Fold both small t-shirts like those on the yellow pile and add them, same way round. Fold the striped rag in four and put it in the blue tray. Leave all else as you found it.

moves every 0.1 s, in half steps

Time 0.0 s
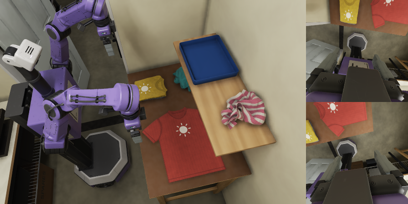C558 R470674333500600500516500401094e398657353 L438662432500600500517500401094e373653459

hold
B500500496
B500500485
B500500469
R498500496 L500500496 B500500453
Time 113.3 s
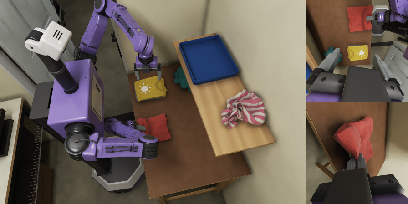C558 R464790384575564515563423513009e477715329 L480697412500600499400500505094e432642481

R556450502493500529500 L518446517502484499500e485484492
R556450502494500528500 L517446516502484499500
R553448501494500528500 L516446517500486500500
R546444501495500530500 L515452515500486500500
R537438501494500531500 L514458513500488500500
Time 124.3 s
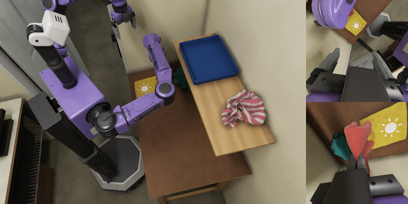C558 R496743469523597504403523499008e498694385 L452674469500600500426500433094e370635484

R523500517494464494500
R517500511497472495500
R510502506498484496500
hold
hold
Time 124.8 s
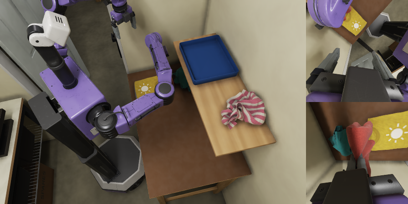C558 R499743472525597505405526480008e498696386 L452674469500600500426500433094e370635484

hold
hold
hold
hold
hold
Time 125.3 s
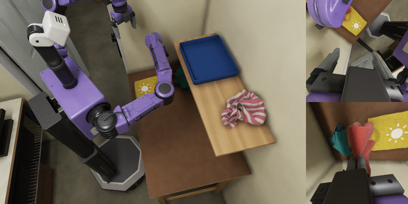C558 R499743472525597505405526481008e498696386 L452674469500600500426500433094e370635484

hold
hold
hold
hold
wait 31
R497506499499500498500
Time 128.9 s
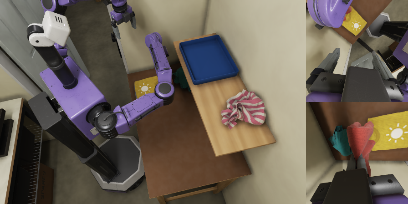C558 R499743472525597505405526481008e498696386 L452674469500600500426500433094e370635484

R493512499500500496500
R487524498502498495500
R485530497502498492500
R481532494502500490500e499520498
R478530493502500490500e498518501
